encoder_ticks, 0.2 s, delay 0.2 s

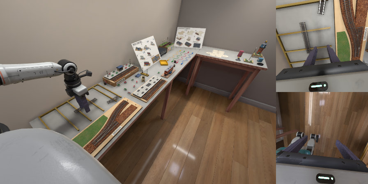R joints -9 135 34 111 138 -90 39, 345 -274 377, 0 0 -100, 0 -100 0, 128. L joints 76 99 -91 98 -89 75 0, 312 574 67, 0 -1 -100, 2 -100 1, 44. Torso joints 322. Base. Head 37 39. Camera 138 52 555, 62 47 -63, 60 -80 0
1945,3586,2440,3309,3623,1026,2489,128,2915,3171,1007,3159,1031,2900,2048,44,322,0,0,2048,2471,2491

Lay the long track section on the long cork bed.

1945,3586,2440,3309,3623,1026,2489,128,2902,3117,1026,2960,1065,2913,1896,44,322,0,0,2048,2470,2491
